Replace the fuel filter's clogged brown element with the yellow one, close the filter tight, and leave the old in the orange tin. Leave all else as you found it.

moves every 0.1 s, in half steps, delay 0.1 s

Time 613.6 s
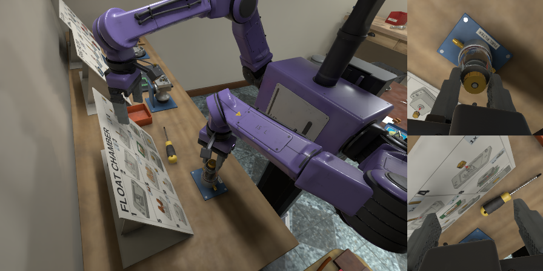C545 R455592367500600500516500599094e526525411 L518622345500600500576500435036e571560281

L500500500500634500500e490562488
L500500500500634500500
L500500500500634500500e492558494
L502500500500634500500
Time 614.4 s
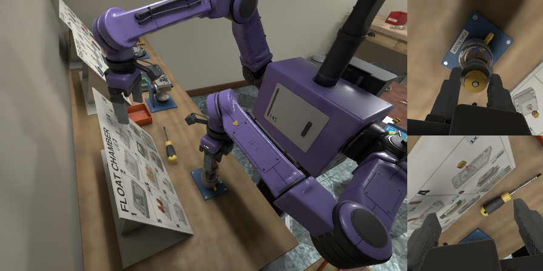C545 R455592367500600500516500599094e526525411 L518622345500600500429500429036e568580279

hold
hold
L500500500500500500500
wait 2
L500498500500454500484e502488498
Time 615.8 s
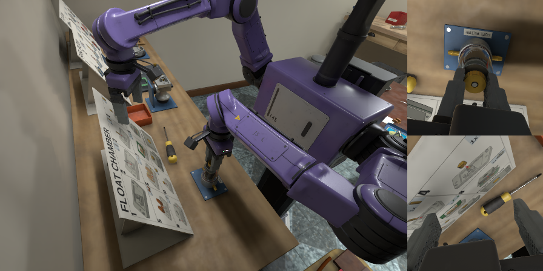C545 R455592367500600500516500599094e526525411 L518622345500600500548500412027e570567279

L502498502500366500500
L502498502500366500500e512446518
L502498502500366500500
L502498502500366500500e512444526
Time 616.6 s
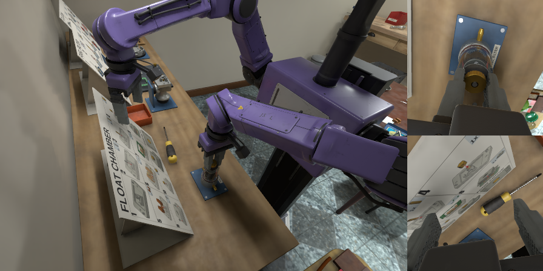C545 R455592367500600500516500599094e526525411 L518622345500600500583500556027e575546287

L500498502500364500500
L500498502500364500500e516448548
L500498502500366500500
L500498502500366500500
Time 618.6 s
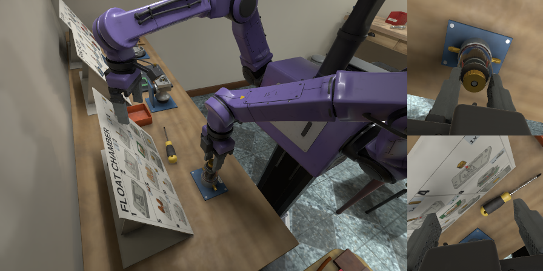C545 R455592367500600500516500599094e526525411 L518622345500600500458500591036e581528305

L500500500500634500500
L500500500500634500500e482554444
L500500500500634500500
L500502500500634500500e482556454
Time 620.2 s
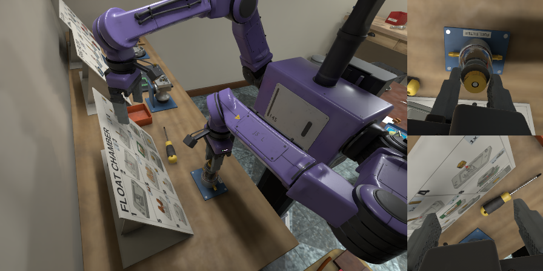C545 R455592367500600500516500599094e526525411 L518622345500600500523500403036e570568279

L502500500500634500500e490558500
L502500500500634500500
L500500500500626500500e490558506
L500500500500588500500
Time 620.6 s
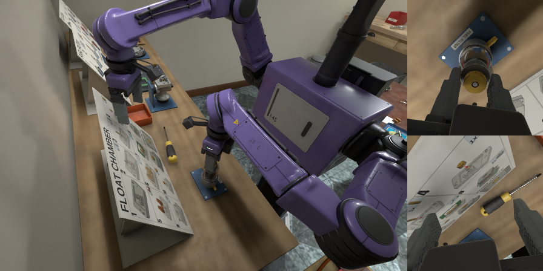C545 R455592367500600500516500599094e526525411 L518622345500600500443500418036e568578279

hold
hold
hold
L500500502500500500500
hold
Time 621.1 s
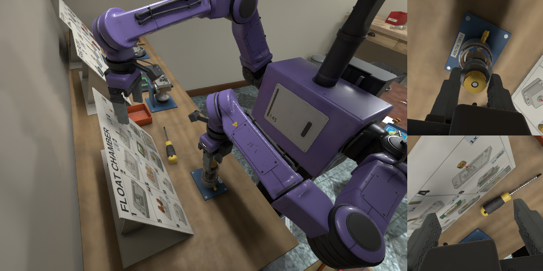C545 R455592367500600500516500599094e526525411 L518622345500600500422500437036e567583279

L500500500
L500500500500492500484
L500500500500454500500
L500500500500410500500e506458496
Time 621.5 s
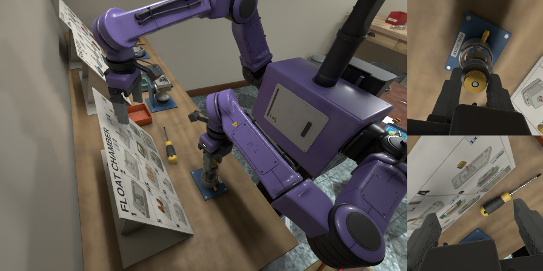C545 R455592367500600500516500599094e526525411 L518622345500600500424500435027e567583279

L502498500500378500500e508448496
L502498500500366500500
L502498500500364500492e510442500
L502498502500364500500
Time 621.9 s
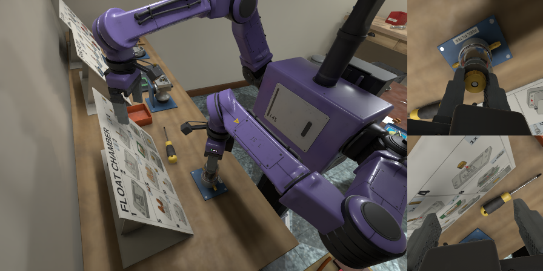C545 R455592367500600500516500599094e526525411 L518622345500600500487500401027e569575279

L502498502500366500500e508444508
L502498502500366500500
L502498502500366498500e510444514
L502498502500366498500
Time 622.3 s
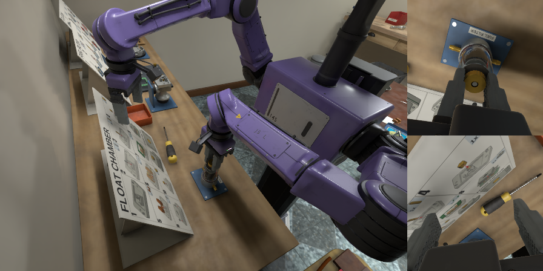C545 R455592367500600500516500599094e526525411 L518622345500600500565500424027e570565279

L502498502500366498500e512444518
L502498502500366500500
L502498502500366500500e512444526
L502498502500366500500
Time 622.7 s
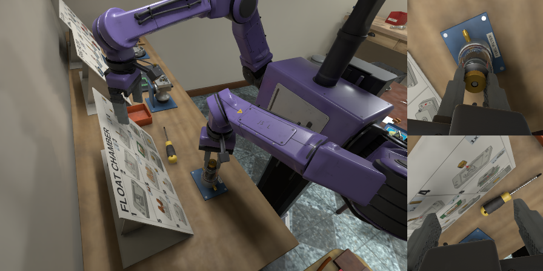C545 R455592367500600500516500599094e526525411 L518622345500600500600500497027e573554283

L500498502500366498500e512444534
L500498502500366498500
L500498502500366498500e514446540
L500498502500366500500
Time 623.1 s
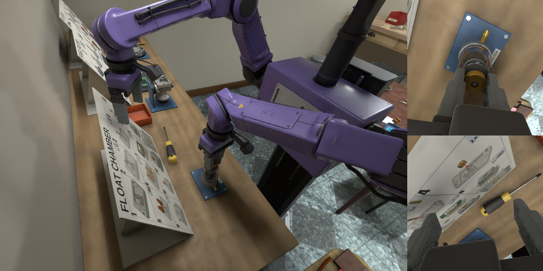C545 R455592367500600500516500599094e526525411 L518622345500600500569500572027e575544288

L500498502500366500500e516450546
L500498502500366500500
L500498502500366500500e516454556
L500498502500366500500
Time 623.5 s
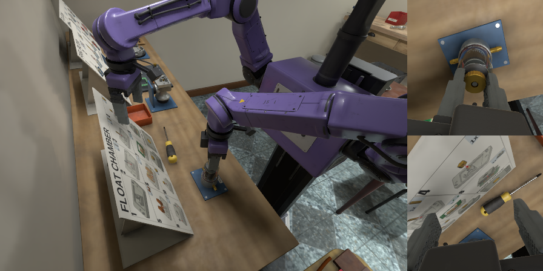C545 R455592367500600500516500599094e526525411 L518622345500600500493500600026e578534297

L500498502500366500500e518458564
L500498502500366500500
L500498502500366500500e518466570
L500498502500366500500
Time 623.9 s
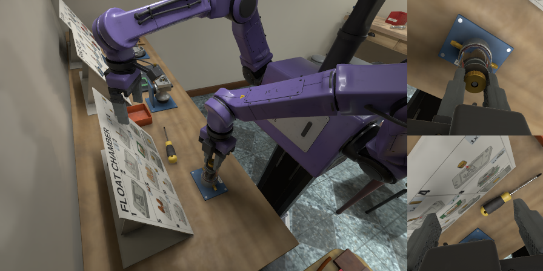C545 R455592367500600500516500599094e526525411 L518622345500600501421500562026e582526308

L500498500498366500500e516476574
L500498500498382500515
L500498500498458500510
L500498500500548500500
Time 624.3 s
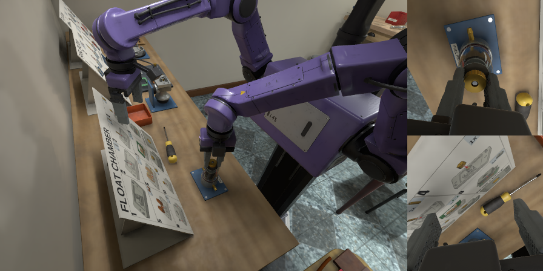C545 R455592367500600500516500599094e526525411 L518622345500600500401500489037e585522321

L500500498500610500500e486518434
L500500498500632500500
L500500498500634500500
L500500500500636500500e482536426
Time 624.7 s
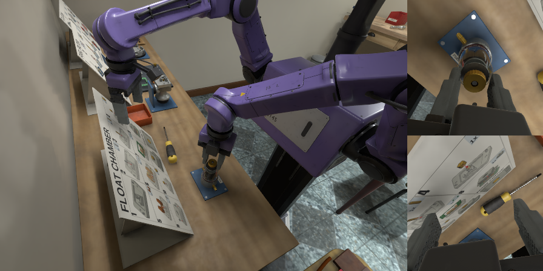C545 R455592367500600500516500599094e526525411 L518621345500600500413500549036e583524314

L500500502500634500500
L500500500500634500500
L500500498500634500500e482548438
L500500498500634500500
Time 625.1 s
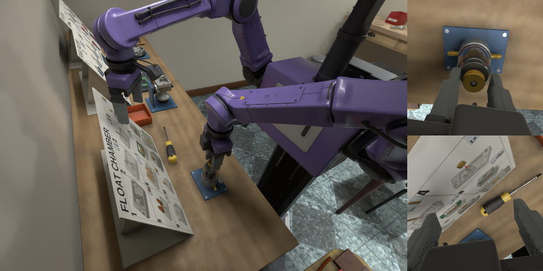C545 R455592367500600500516500599094e526525411 L518621345500600500478500598036e580530302

L500500500500634500500e482556442
L500500500500632500500
L500502500500634500500e482556454
L500502500500634500500
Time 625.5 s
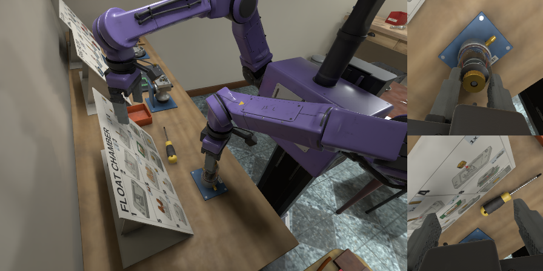C545 R455592367500600500516500599094e526525411 L518621345500600500557500582036e577540291

L500500500500634500500e484558464
L500500500500634500500
L500500500500634500500e486558472
L500500500500634500500e486560474
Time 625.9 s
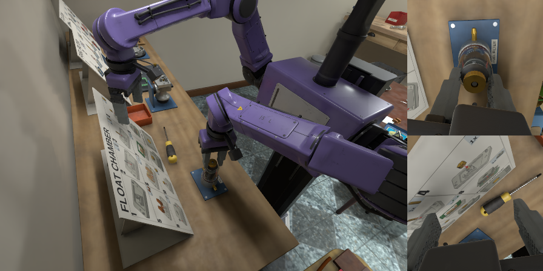C545 R455592367500600500516500599094e526525411 L518621345500600500599500512036e574550285

L500500500500634500500
L500500500500634500500e486562482
L502500500500634500500
L500500500500632502500
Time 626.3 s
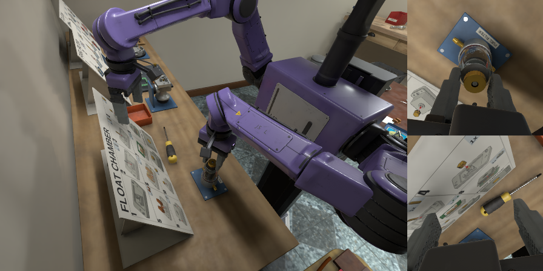C545 R455592367500600500516500599094e526525411 L518621345501600500575499434036e571560281

L500502500500632502500e490560490
L500502502500634500500
L502502502500634500500e490560496
L500500502500634500500e490558500
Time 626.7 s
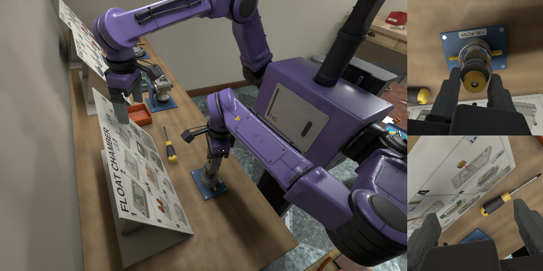C545 R455592367500600500516500599094e526525411 L518622345500600500502500400036e569571279

L500500500500634500500
L500500500500626500500e490556506
L500500500500588500500
L500500500500544500500
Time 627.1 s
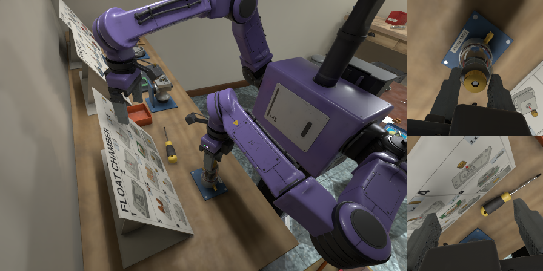C545 R455592367500600500516500599094e526525411 L518621345500600500430500429036e568581279

hold
hold
hold
L502500500500452500484
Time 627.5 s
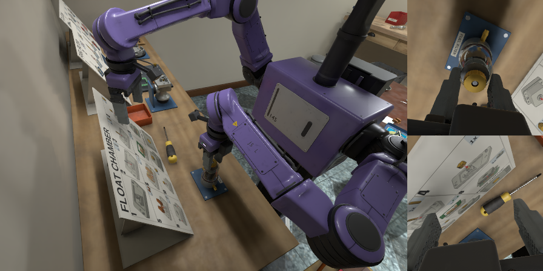C545 R455592367500600500516500599094e526525411 L518621345500600500422500437036e567583279

L502500500500406500500e504460498
L500498500500374500500
L502498500500366500500e508442500
L502498500500364500500
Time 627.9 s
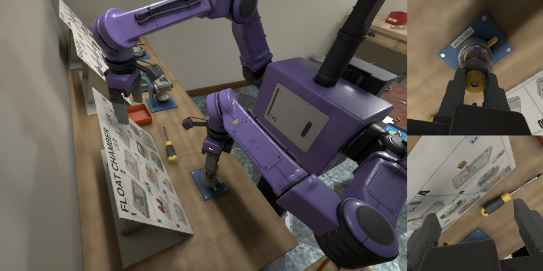C545 R455592367500600500516500599094e526525411 L518622345500600500466500406026e568578279

L502498502500364500493e510440504
L502498502500366500504
L502498502500366500500e510444510
L502498502500366500500
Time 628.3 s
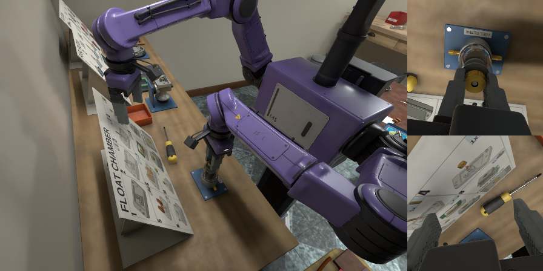C545 R455592367500600500516500599094e526525411 L518622345500600500548500412026e570567279

L502498502500366500500e510448514
L502498502500366500500
L502498502500366500500
L502498502500366500500e514440526
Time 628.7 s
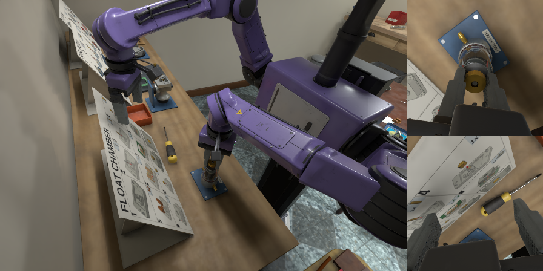C545 R455592367500600500516500599094e526525411 L518622345500600500597500476026e572557282

L502498502500366500500
L500498502500366500500e514446532
L500498502500366500500
L500498502500366500500e514446540
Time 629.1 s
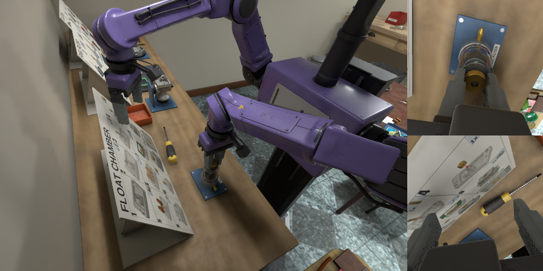C545 R455592367500600500516500599094e526525411 L518621345500600500583500556026e575546287

L500498502500366500500
L500498502500366500500e516448546
L500498502500366500500
L500498502500366500500e518454554
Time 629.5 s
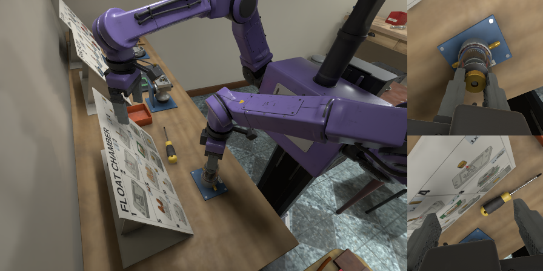C545 R455592367500600500516500599094e526525411 L518621345500600500514500599026e578536294

L500498500500366500500
L500498500500366500500
L500498500500366500500e518462568
L500498500500366500500
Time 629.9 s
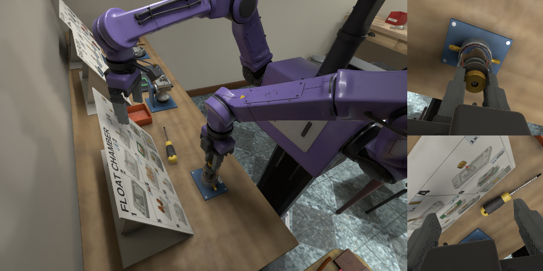C545 R455592367500600500516500599094e526525411 L518621345500600500436500577026e581528305

L500498500500366500500e516472568
L500500500500366500500
L500500500498374500500
L500496500498412500500
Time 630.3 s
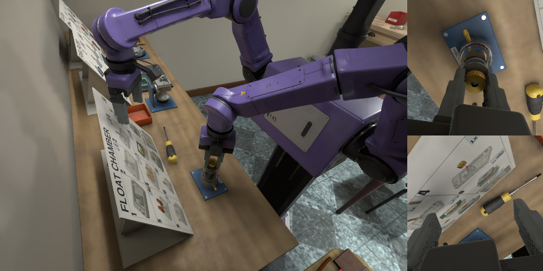C545 R455592367500600500516500599094e526525411 L518621345500600501400500503026e584522318

L500492500
L500490500
L500490500
hold
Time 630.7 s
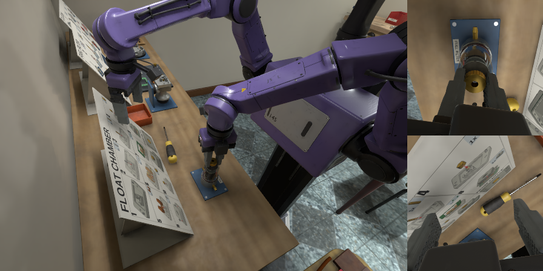C545 R455592367500600500516500599094e526525411 L518620345500600500403500475026e586521325

hold
hold
L500476498e510494488
R504500498 L500454492
R520504494 L494440462500504502500
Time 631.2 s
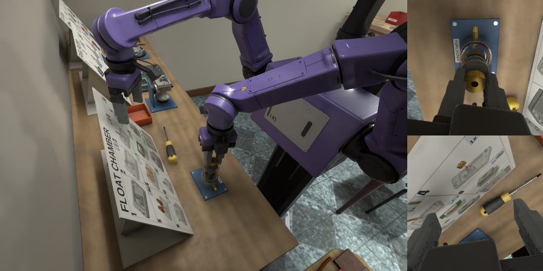C545 R455592367500600500516500599094e526525411 L518619345500600500403500476026e587520325

R542510486 L488444428500506500500
R570516476 L482462394500512500500
R592522466 L477480376500514500500
R606526462 L475492368500516500500e496520426
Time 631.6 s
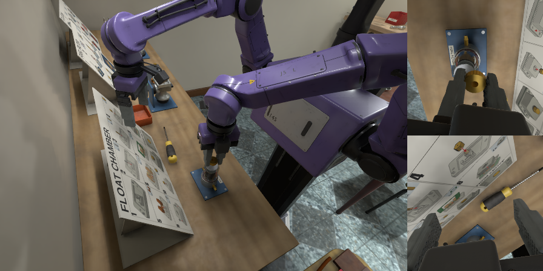C545 R461594365500600499515501599094e530523411 L516609335500600500402500479026e590519318

R612528462502500498496 L475494368500516500500e494524426
R614528462e558480500 L475494370500518500500e492528430
R616528462500500498496e546482510 L475496376498518500500e492528438
R616530462e530484522 L478496388498518500500
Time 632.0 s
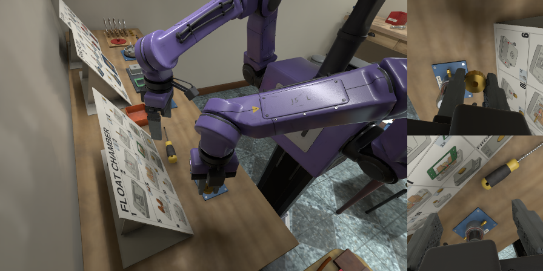C545 R481599358500600500516500599090e542518409 L511607311500600501401500489026e589523304

R616530462500500498496e514486528 L482496404498516500500
R614530462e498490528 L486496422498516500500
R612534462500500500496e488496522 L488498440498516500500
R600554468e476504508 L492498464
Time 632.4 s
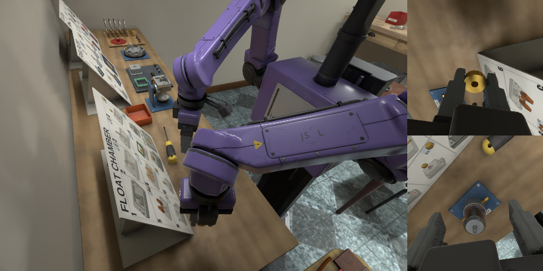C545 R501604351500600501516499599082e547516413 L508607293500600500400500500026e588528295

R582574474498500498496e480510486 L496498484500506502500
R552590482e482516468
R528594492e484520456
R510586496e482522458
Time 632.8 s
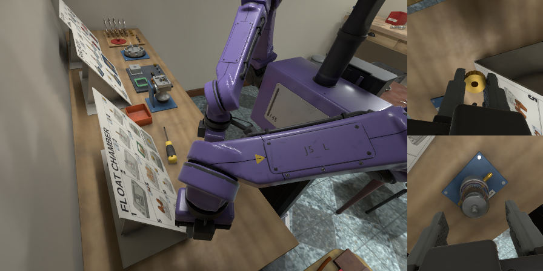C545 R517616346500600500516500599074e544517411 L506607288500600500400500505026e587529293

R502572500e484520464
R500554500e488518472
R500540502e492512480
R500522502e494508488
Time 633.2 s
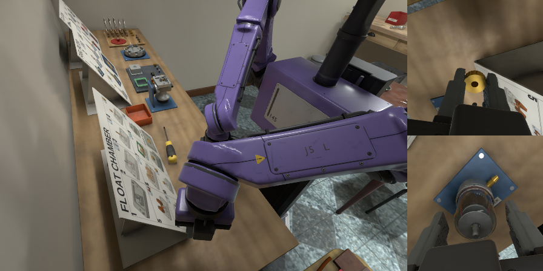C545 R518630345501600500516500599074e541521405 L506607288500600500400500505026e587529293

Re498504494
hold
hold
R500500498500500500470
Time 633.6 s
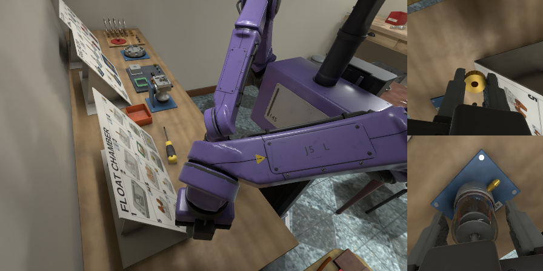C545 R518633345501600500516500599074e540521403 L506607288500600500400500505026e587529293

hold
hold
R500496500
R500482500
R500462500
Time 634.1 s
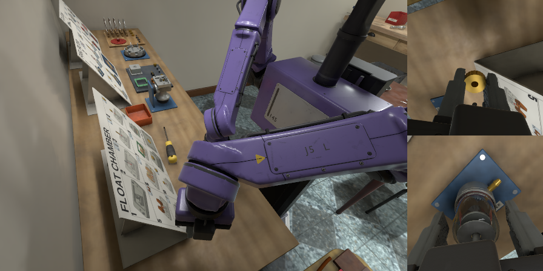C545 R518633345501600500516500599074e540522403 L506607288500600500400500505026e587529293

R500434500
R500412504
R494400524e514472566
R488408548500500500493e492476590
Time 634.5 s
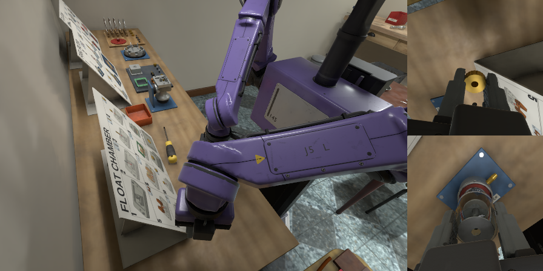C545 R518623345501600500516500599049e543518408 L506607288500600500400500505026e587529293

R478438580502500500504e464486612
R470476604502500500500e443500624 L500500502
R468518612e430516620
R470548604e426528604
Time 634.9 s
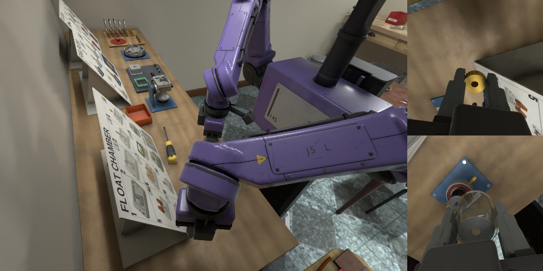C545 R515611357500600500516500599049e539515427 L507607288499600500400499505026e588529293

R480580576e436530556
R488600548e450526504
R496606522e462520466
R500596508e468518452
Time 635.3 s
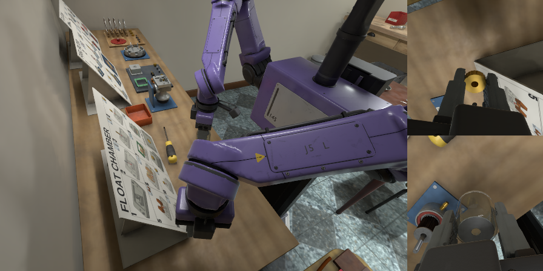C545 R511623372501600500516500599049e527520439 L506607289500600500400500505026e588529293

R502582502e474516450
R500566500e480516456
R500550500e486512466
R500534500e490508478
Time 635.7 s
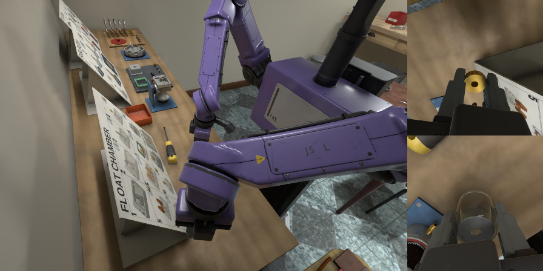C545 R510638373501600501516499599049e522523430 L506607288500600500400500505026e588529293

hold
R502514500
hold
hold
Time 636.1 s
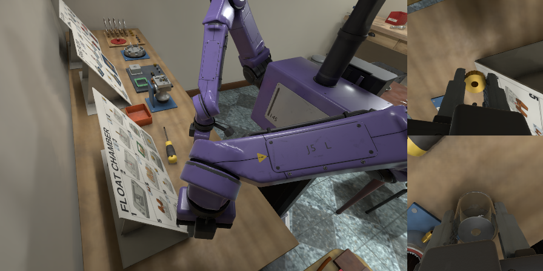C545 R510641373500600500516500599049e521524428 L507607289499600500400499505026e587529293

hold
R498500500
hold
hold
hold
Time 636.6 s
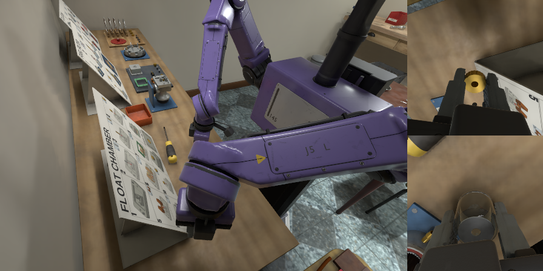C545 R510641373500600500516500599049e521524429 L507607288500600500400500505026e588529293

hold
R500500500500500500517
hold
hold
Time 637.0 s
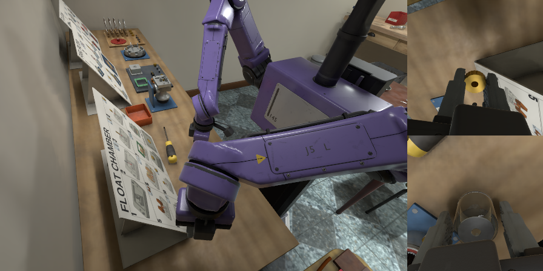C545 R510641373500600500516500599066e521524428 L507607288500600500400500505026e588529293

hold
R502496500
R502480500
R502456500
R502422500
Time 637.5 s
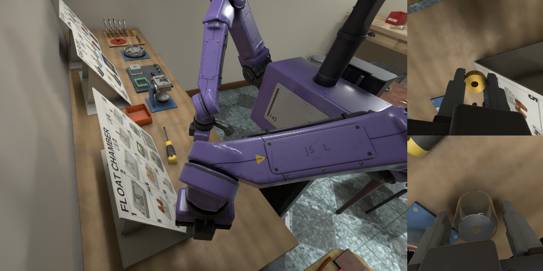C545 R510639373500600500516500599066e522524429 L506607288500600500400500505026e588529293

R504398494500500500503e532478558
R508386476e534480544
R514394452500500500491e528484510
R522422418e520490462
